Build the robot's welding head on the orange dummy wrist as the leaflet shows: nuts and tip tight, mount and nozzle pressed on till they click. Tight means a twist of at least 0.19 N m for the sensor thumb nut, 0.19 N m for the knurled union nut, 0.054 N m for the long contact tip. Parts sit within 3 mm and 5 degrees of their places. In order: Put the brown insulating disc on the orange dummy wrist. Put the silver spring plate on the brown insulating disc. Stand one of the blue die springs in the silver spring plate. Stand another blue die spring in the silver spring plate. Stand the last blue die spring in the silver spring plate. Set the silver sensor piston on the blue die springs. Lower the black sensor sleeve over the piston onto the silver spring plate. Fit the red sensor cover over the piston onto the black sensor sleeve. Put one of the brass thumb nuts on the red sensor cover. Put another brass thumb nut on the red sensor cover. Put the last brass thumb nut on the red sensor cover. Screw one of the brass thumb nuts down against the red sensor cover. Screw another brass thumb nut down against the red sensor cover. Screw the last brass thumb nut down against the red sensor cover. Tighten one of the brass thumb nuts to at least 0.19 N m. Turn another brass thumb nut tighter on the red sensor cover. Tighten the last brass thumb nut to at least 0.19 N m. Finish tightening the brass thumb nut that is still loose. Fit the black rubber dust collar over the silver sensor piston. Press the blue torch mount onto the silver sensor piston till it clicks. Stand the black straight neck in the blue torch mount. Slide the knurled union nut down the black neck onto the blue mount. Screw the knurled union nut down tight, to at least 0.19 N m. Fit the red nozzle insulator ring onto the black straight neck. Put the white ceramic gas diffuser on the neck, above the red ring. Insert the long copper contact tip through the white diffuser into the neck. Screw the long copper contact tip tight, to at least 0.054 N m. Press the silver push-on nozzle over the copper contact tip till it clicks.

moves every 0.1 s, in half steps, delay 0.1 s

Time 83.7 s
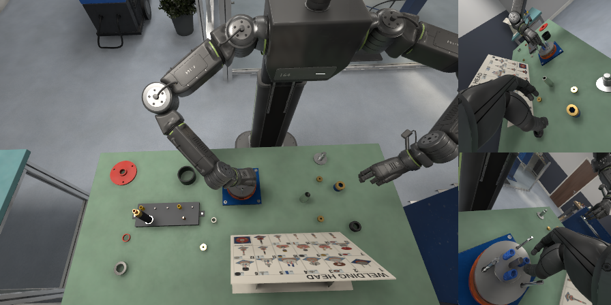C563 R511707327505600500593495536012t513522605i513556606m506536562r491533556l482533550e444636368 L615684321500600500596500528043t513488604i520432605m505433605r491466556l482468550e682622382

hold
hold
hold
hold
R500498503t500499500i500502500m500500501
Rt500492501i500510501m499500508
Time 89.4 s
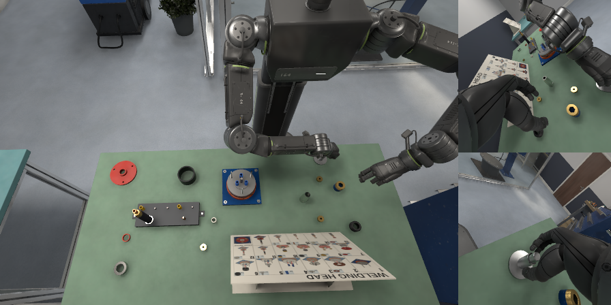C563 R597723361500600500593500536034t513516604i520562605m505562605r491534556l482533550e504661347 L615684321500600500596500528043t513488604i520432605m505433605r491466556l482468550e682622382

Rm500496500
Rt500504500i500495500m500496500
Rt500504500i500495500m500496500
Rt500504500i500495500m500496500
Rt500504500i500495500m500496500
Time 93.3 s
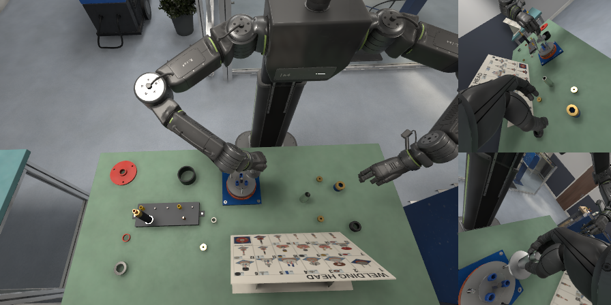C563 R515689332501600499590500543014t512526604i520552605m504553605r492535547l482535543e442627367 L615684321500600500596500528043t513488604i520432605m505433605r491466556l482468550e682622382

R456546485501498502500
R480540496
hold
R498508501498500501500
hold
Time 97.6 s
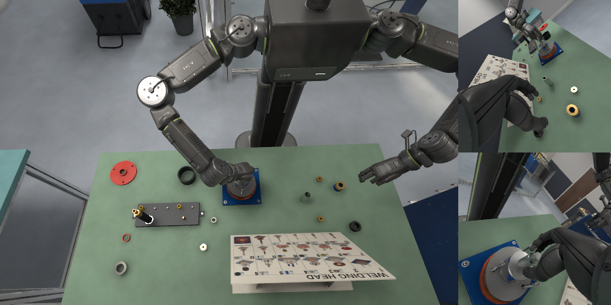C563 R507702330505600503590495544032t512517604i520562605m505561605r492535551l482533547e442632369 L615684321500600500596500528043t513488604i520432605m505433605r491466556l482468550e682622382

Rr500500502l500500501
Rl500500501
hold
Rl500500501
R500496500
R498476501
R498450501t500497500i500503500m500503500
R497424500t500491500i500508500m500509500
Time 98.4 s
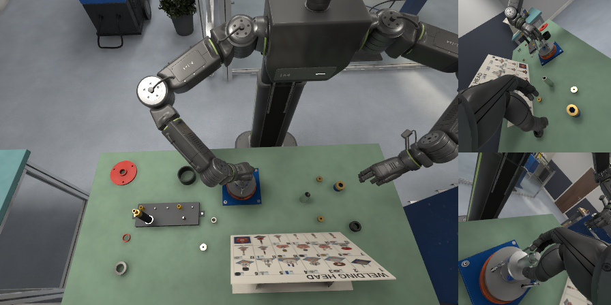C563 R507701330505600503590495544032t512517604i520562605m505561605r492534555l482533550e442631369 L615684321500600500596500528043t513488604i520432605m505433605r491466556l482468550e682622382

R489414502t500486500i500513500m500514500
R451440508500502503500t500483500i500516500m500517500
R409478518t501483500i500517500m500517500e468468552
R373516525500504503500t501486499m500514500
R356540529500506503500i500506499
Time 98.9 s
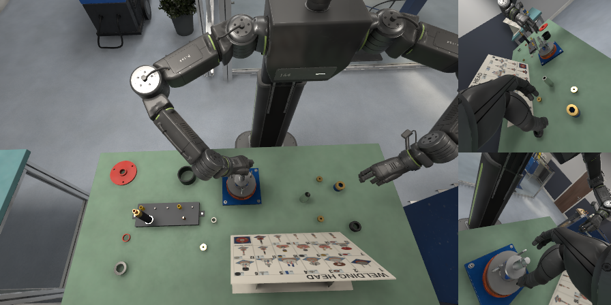C563 R501689330504600502590496543071t512498605i520581606m505581605r492534555l482533550e438626374 L615684321500600500596500528043t513488604i520432605m505433605r491466556l482467550e682622382

R350552532498508504500t500496499i500503499
R349558533498508504500
R349560533498506504500
R350562532498506504500
R360568531497506505500
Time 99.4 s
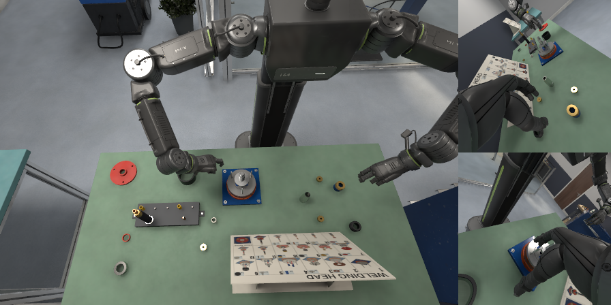C563 R472699336503600501592497539081t513490603i520587605m505589605r492534555l482533550e432623387 L615684321500600500596500528043t513488604i520432605m505433605r491466556l482468550e682622382

R376574528
R415578521498504504500
R452574512
R481554506
R495530504
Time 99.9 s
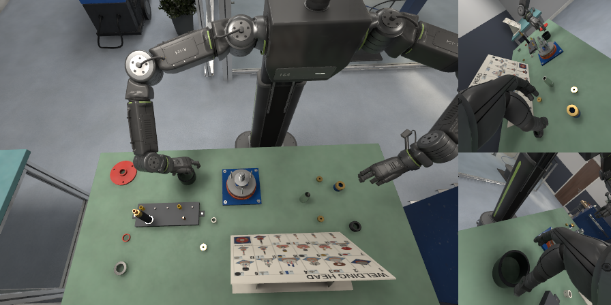C563 R450713341501600500593499536081t513490603i520587605m505589605r492534555l482533550e433626388 L615684321500600500596500528043t513488604i520432605m505433605r491466556l482468550e682622382

hold
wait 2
R501500502
hold
hold
R498516501
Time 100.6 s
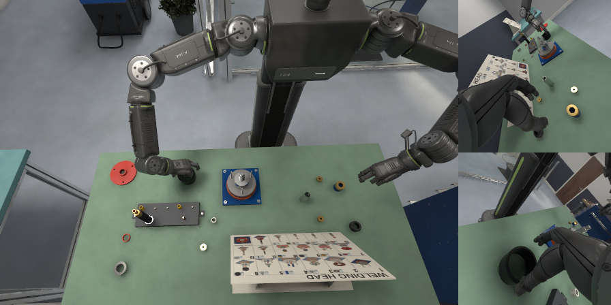C563 R450717341500600500593500536081t513490603i520587605m505589605r492534555l482533550e433628387 L615684321500600500596500528043t513488604i520432605m505433605r491466556l482468550e682622382

R497534500e510514478
R498542501
R498540501
R498526501
R500514503
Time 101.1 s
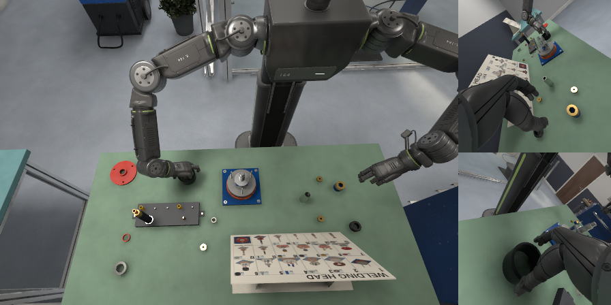C563 R449723341500600500593500536081t513490603i520587605m505589605r492534555l482533550e435630384 L615684321500600500596500528043t513488604i520432605m505433605r491466556l482468550e682622382

hold
Rt500502501i500497501m500497500
Rt500504501i500495500m500495500
Rt500505501i500496500m500495500
Rt500505501m500495500
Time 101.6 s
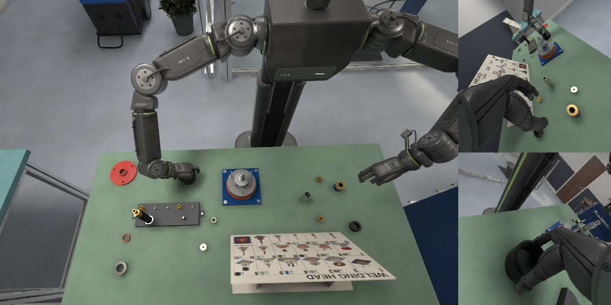C563 R449725341500600500593500536081t513491604i520584606m505587605r492534555l482533550e435631383 L615684321500600500596500528043t513488604i520432605m505433605r491466556l482468550e682622382

Rt500499500i500505499m500495500
Rm500495500
Rm500495500
Rm500495500
R501498502m500499500
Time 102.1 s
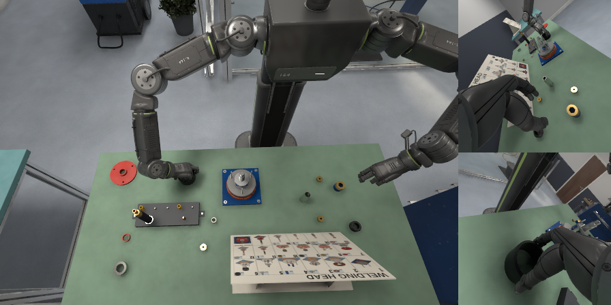C563 R449725341500600500593500536078t513492604i520585606m505579605r492534555l482533550e435631383 L615684321500600500596500528043t513488604i520432605m505433605r491466556l482468550e682622382

Rt500506502i500499500m500498500
Rt500513503i500496501m500496500r500500498l501500498
Rt500518503i500493501m500492499
Rr500500497
Rm500491499l500500498
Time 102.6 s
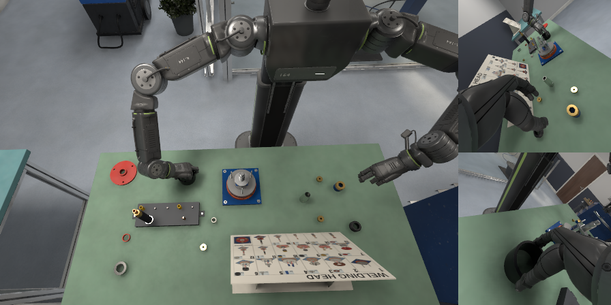C563 R449724341500600500593500536072t513495605i520581607m505577605r492534554l482533548e435631383 L615684321500600500596500528043t513488604i520432605m505433605r491466556l482468550e682622382

Rr500500498
Rr500500498l500500498
Ri500498500r500500498l500501498
hold
Rr499500498l500501498
R501496502
R501482502
R501462502r500501498l500501499
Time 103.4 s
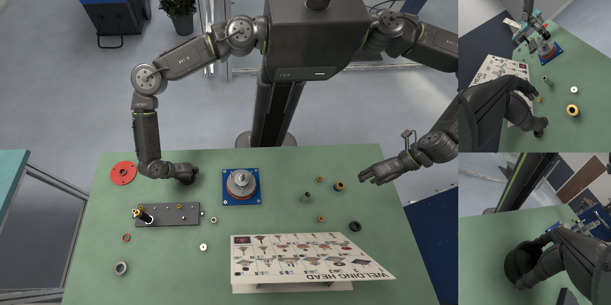C563 R449724341500600500593500536071t513495605i520581607m505577605r491534549l482534544e435631383 L615684321500600500596500528043t513488604i520432605m505433605r491466556l482468550e682622382

R503440500
R509426498500506500500
R532426488500530500500
R558430479500556500500
R580440470500578500500
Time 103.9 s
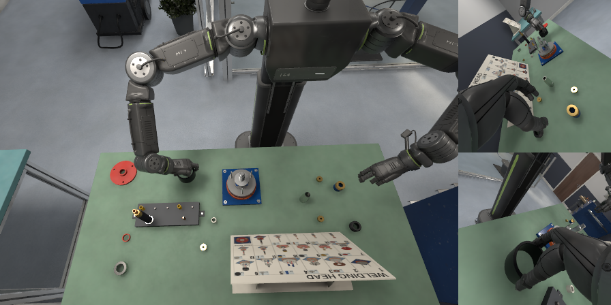C563 R452713340500600500596500529071t513496605i520581607m505577605r492535547l482535543e433625388 L615684321500600500596500528043t513488604i520432605m505433605r491466556l482468550e682622382

R592446465500588500500
R596450464499592498500
R595452463499594498500
R588452461499594498500
R578452459497596497500
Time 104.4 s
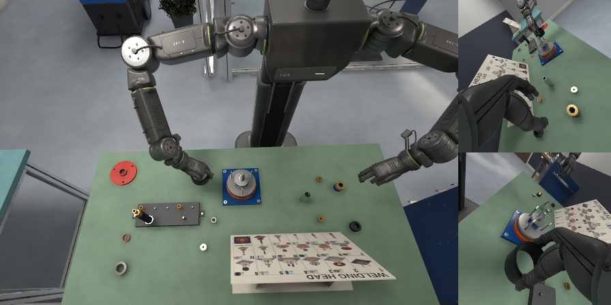C563 R469703333497600501595503470071t513496605i520581607m505577605r492535547l482535543e430619396 L615684321500600500596500528043t513488604i520432605m505433605r491466556l482468550e682622381

R561450455496594495500
R543450449496594495500
R521450445496594495500
R499450440495594497500
R475450434496596498500
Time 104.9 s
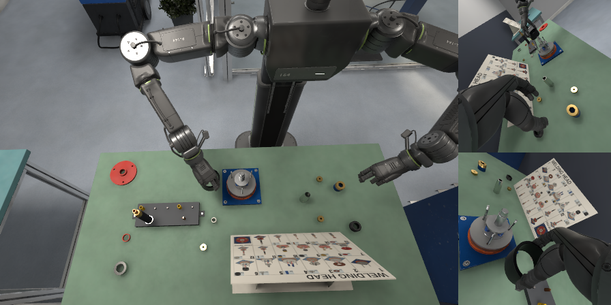C563 R478695323499600502558503419071t513496605i520581607m505577605r492535547l482535543e430617398 L615684321500600500596500528043t513488604i520432605m505433605r491466556l482468550e682622381

R454450431494596500500
R440452428496596501500
R432452427496594501500
R427452428497594503500
R427454431497592503500e511508448
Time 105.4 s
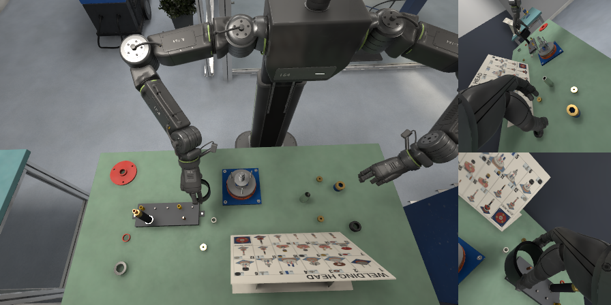C563 R468685310500600501498501400071t513496605i520581607m505577605r492535547l482535543e430618395 L615684321500600500596500528043t513488604i520432605m505433605r491466556l482468550e682622382

R438460440498580501500
R451468453498562501500
R469478471498540501500
hold
Rt500513502i499498500m501491500r500501499
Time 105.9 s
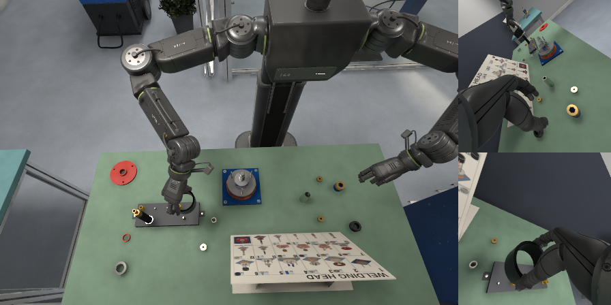C563 R458679299501600500454500411071t513496605i520581607m505577605r492535547l482535543e432620386 L615684321500600500596500528043t513488604i520432605m505433605r491466556l482468550e682622382

hold
R498498501
hold
hold
B496506500
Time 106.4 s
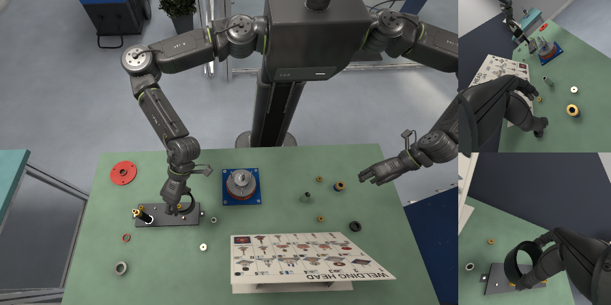C563 R457679299500600500452500412071t513496605i520581607m506577606r492536547l482535543e432620386 L615684321500600500596500528043t513488604i520432605m505433605r491466556l482468550e682622382

B490517500
B484528500
B478538501
B473546501
B470551501
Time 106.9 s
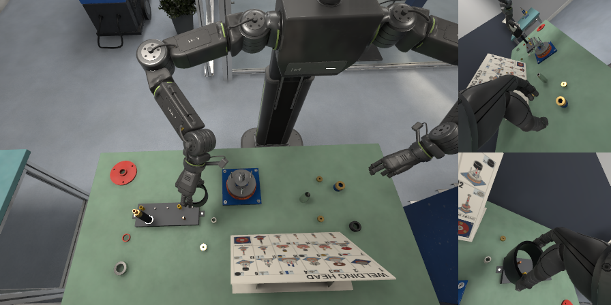C563 R471679307500600500452500412071t513496605i520581607m506577606r492536547l482535543e443620392 L628684329500600500596500528043t513488604i520432605m505433605r491466556l482468550e694622389

B469554501
B470553501
B472550501
B475544501
B479535500
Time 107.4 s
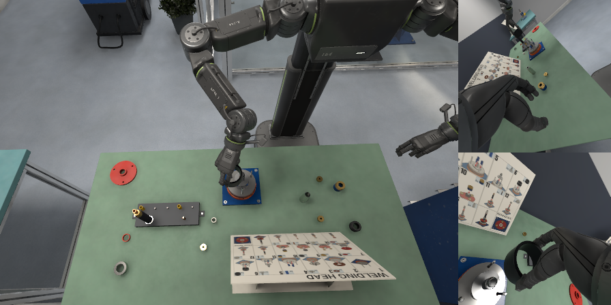C563 R499679324500600500453500412071t513496605i520581607m506577606r492536547l482535543e471620409 L657684346500600500596500528043t513488604i520432605m505433605r491466556l482468550e721622406

B485525500
B492514500
hold
hold
hold
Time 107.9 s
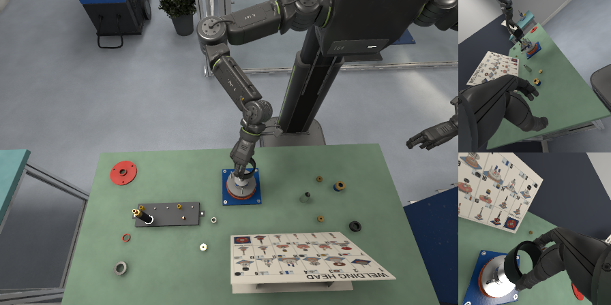C563 R508679329500600500453500412071t513496605i520581607m506577606r492536547l482535543e483620416 L666684352500600500596500528043t513488604i520432605m505433605r491466556l482468550e733622413

hold
hold
hold
hold
hold
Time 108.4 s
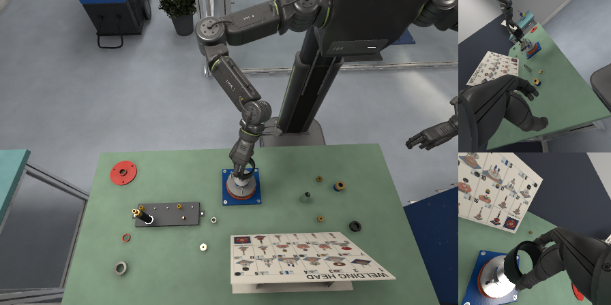C563 R508679329500600500453500412071t513496605i520581607m506577606r492536547l482535543e483620416 L666684352500600500596500528043t513488604i520432605m505433605r491466556l482468550e733622413

R498510501
R500522503
R501532504
R503538503
R501528502
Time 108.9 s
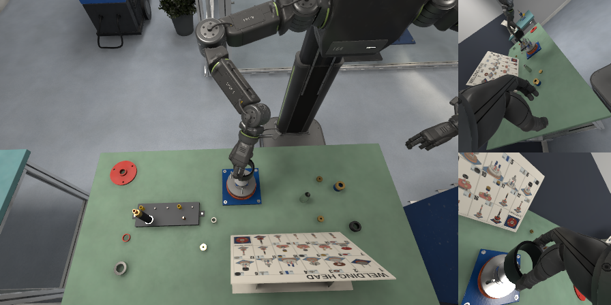C563 R508683329500600500453500412071t513496605i520581607m506577606r492536547l482535543e483620415 L665684352500600500596500528043t513488604i520432605m505433605r491466556l482468550e733622413

hold
Rt501513502m499491499
hold
hold
R495508504
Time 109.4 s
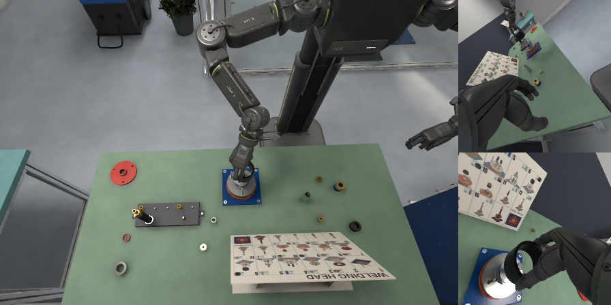C563 R508686329500600500453500412071t514496605i519581607m505577606r492536547l482535543e483622415 L665684352500600500596500528043t513488604i520432605m505433605r491466556l482468550e733622413

R491520505498502501500
R491536505
R495548504
R498554504498500501500t499512502
R501556502
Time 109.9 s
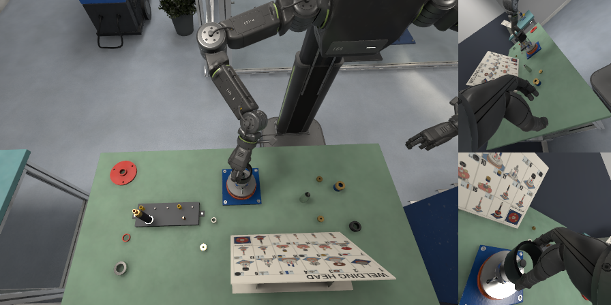C563 R507692330500600500452499412071t514496605i519581607m504577606r492536547l482535543e484623414 L665684352500600500596500528043t513488604i520432605m505433605r491466556l482468550e733622413

R501550502
R501542502
R501534504
R503526503
R500518503t498513502m501492500
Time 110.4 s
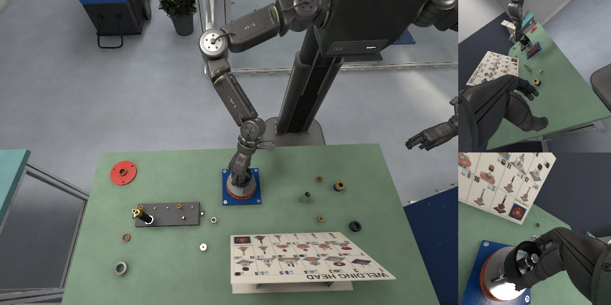C563 R507701329499600499452499412071t514495605i519580607m504577606r492536547l482535543e485626412 L665684352500600500596500528043t513488604i520432605m505433605r491466556l482468550e733622413

hold
hold
hold
hold
R501512502
R501526502
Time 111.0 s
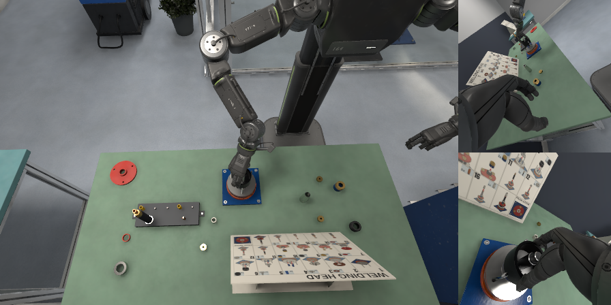C563 R506703329499600499452499412071t512495605i519581607m505577606r492536547l482535543e485627412 L665684352500600500596500528043t513488604i520432605m505433605r491466556l482468550e733622413

R501534502
R500536503
R500530503t501512502i500498500m500491499
R503524503
hold
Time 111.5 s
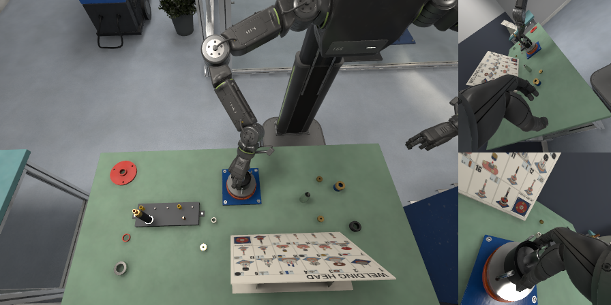C563 R507709329499600499452499412071t512495605i519581607m505577606r492536547l482535543e486630410 L665684352500600500596500528043t513488604i520432605m505433605r491466556l482468550e733622413

R501506502
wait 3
Rt500507501i500499500m500496500
Rt500501500i500501500m500500501
Rt500499500m500501500
Rt500499500i500502500m500502500
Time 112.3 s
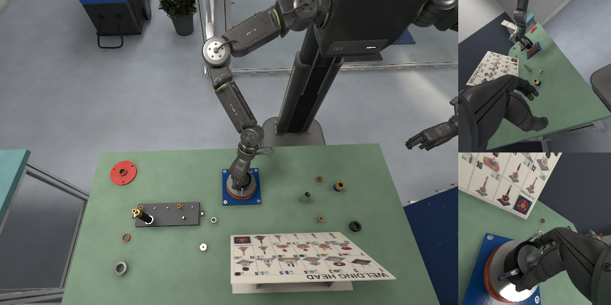C563 R507711329499600499452499412072t513494605i520580607m505577606r492536547l482535543e487631410 L665684352500600500596500528043t513488604i520432605m505433605r491466556l482468550e733622413

Rt500498500m500502500
Rm500502500
Rt500499500
hold
Rt500501500i500502499
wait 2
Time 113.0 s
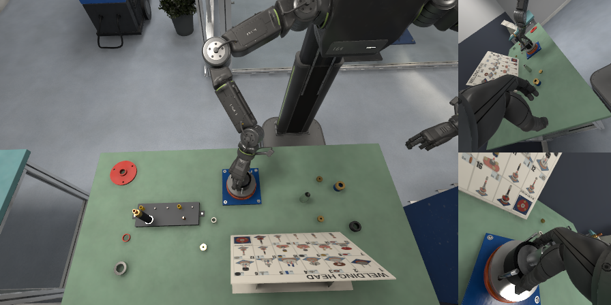C563 R507711329499600499452499412075t513492604i520581607m505580606r492536547l482535543e487631410 L665684352500600500596500528043t513488604i520432605m505433605r491466556l482468550e733622413

hold
hold
Ri500503499
Ri500504499
hold
hold
Ri500501500
Ri500499500
Ri500498501
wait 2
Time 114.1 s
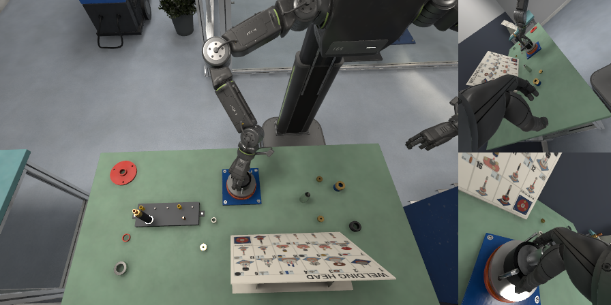C563 R507711329499600499452499412076t513493604i519582607m505580606r492536547l482535543e487631410 L665684352500600500596500528043t513488604i520432605m505433605r491466556l482468550e733622413

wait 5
Ri500502500
hold
hold
Ri501500500
Ri500499500
hold
hold
R500480503
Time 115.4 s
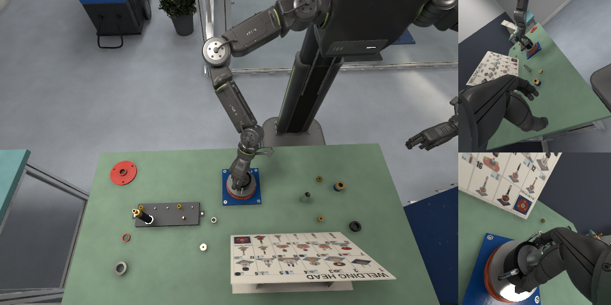C563 R507711329499600499452499412075t513492604i520580607m505580606r492536547l482535543e487631410 L665684352500600500596500528043t513488604i520432605m505433605r491466556l482468550e733622413

R500456503t500503501i500503499m500500499r500498506l501498506
R500430503t500510501i500498499m500495499r500498509l501497507
R503414503500498500500t500514500i500493498m500489499
R520410511500484500500t500511500i500491499
R547414520500466500500t500508500i501491500m500495500
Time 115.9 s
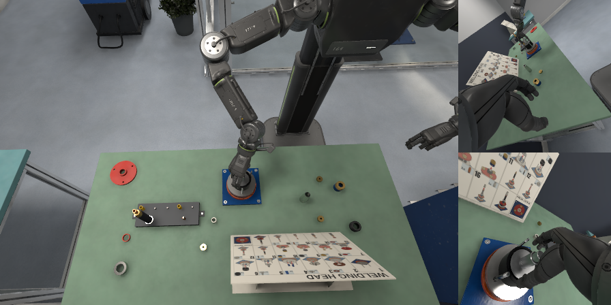C563 R507703330499600499452498412062t513501605i519577606m505575605r492534554l482533549e485628412 L665684352500600500596500528043t513488604i520432605m505433605r491466556l482468550e733622413

R576432532502444499500t500504500m500498500
R598450540502426499500t500502500i500499500
R612466543502414499500t500506500i499498500m500496500r500500499l500501499
R620474547502408499500t500501500i500499500m500499500r500500501l500501500
R623476547502406499500t500504500i500496500m500498500r500500499e497488500
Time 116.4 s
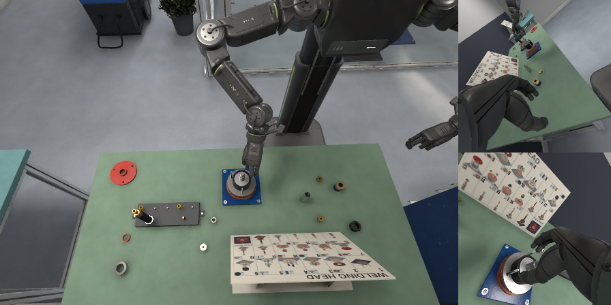C563 R521690335499600499487499401047t513510605i520569605m505569605r492534555l482533550e483622418 L665684352500600500596500528043t513488604i520432605m505433605r491466556l482468550e733622413

R624478549500406497500t500498500i500501500m500501500r500500501l500500501
R623478547500408497500i500501500
R620480547500408497500
R605480542499420498500
R585484535499434498500
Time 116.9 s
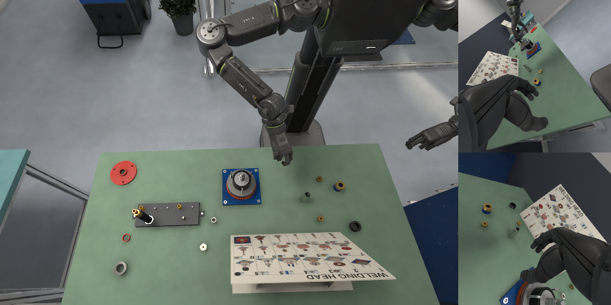C563 R545685344500600500548500412046t513510605i520568606m505568605r492534556l482533550e483621416 L665684352500600500596500528043t513488604i520432605m505433605r491466556l482468550e733622413

R558490524500456500500
R533494514502476499500
R514498507
hold
hold
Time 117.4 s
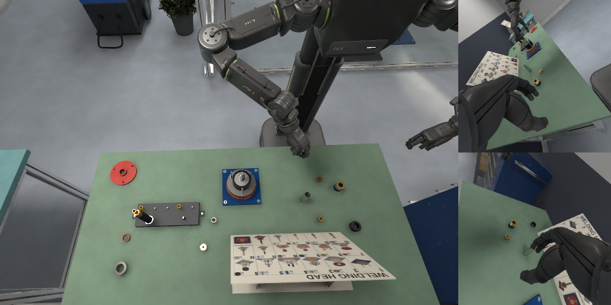C563 R556683348500600500572500430046t513510605i520568606m505568605r492534556l482533550e484622412 L665684352500600500596500528043t513488604i520432605m505433605r491466556l482468550e733622413

hold
hold
R500492503e500490497 L500492503e499494498
R500478503e500476497 L500478503e499480498
R500460503e500460497 L500460503e499462498
R500442503e500448500 L500442503e500450500
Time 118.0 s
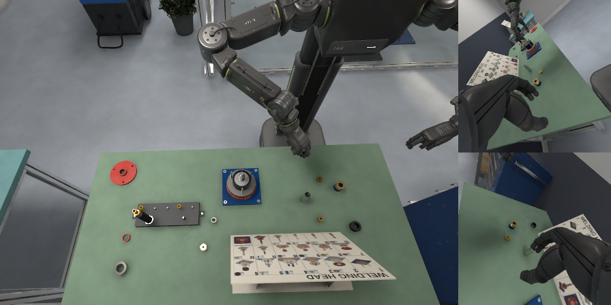C563 R556682348500600500572500430046t513510605i520568606m505568605r492534556l482533550e484621411 L665683352500600500596500528043t513488604i520432605m505433605r491466556l482468550e733621413

R500432503e500442500 L500432503e500442500
R500432503e500440500 L501432502e499440498
R501434502e500438497 L501434502e499438498
R500436500e500438497 L500436500e500438497
R500444500e500444497 L498444501e500444497
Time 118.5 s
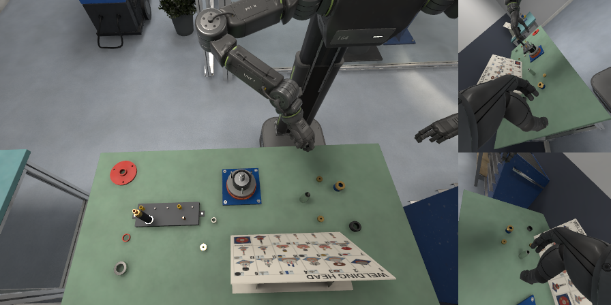C563 R556670348500600500572500430046t513510605i520568606m505568605r492534556l482533550e484610412 L666671352500600500596500528043t513488604i520432605m505433605r491466556l482468550e733610413

R498450501e502450499 L500450503e499450498
R500460503e503452497 L500460503e497452497
hold
hold
hold
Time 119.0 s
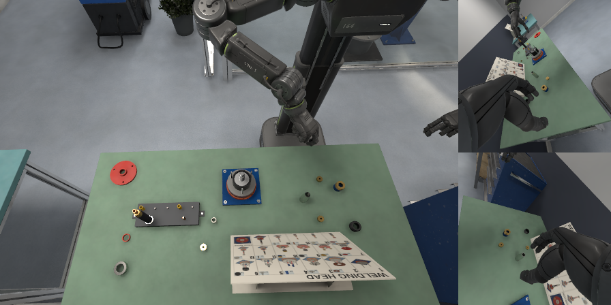C563 R556661348500600500572500430046t513510605i520568606m505568605r492534556l482533550e484599411 L666661352500600500596500528043t513488604i520432605m505433605r491466556l482468550e733600413

hold
hold
hold
B501498500
B503492500
B505484500
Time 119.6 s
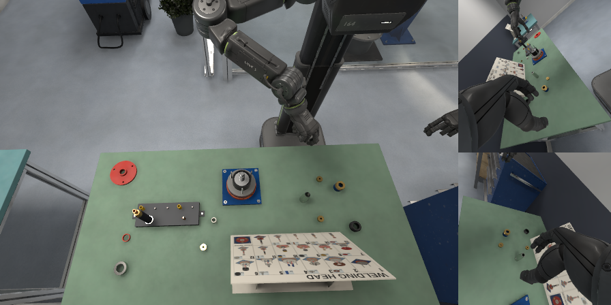C563 R556661348500600500572500430046t513510605i520568606m505568605r492534556l482533550e484599411 L665661352500600500596500528043t513488604i520432605m505433605r491466556l482468550e732599413

B508477500
B511469500
B513462499
B515456499
B517450499
